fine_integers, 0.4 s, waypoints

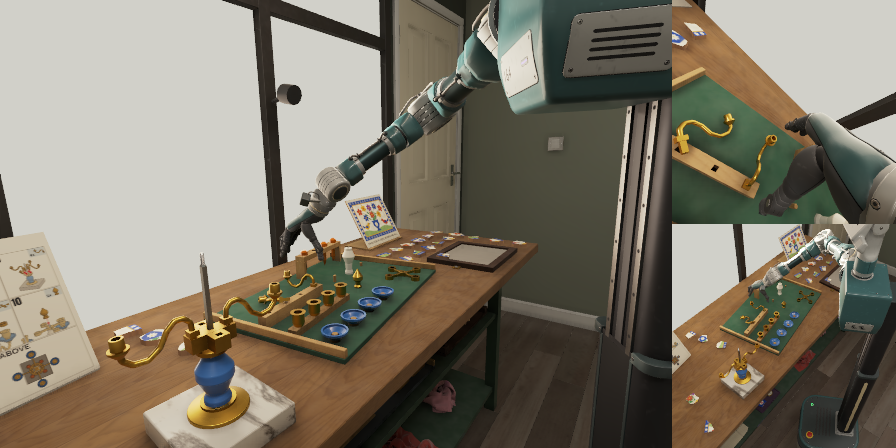R 538 -402 123, 0 1 -100, 94 -33 -1, 96, tips 15 -18 120, 21 108 123, 4 112 122, -13 113 118, -28 109 99. Base. Camera 247 553 399, 19 -96 -19, -98 -18 -4
53782,-40249,12283,-25572,-18115,-8,9600,1510,-1771,11978,2090,10772,12336,408,11216,12211,-1253,11278,11816,-2803,10936,9858,0,0,0

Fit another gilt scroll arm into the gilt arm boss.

54611,-39459,6376,-25588,-18290,37,9600,1498,-1742,11959,2126,11133,12111,413,11239,12253,-1248,11282,11812,-2795,10942,9853,-8,-16,8
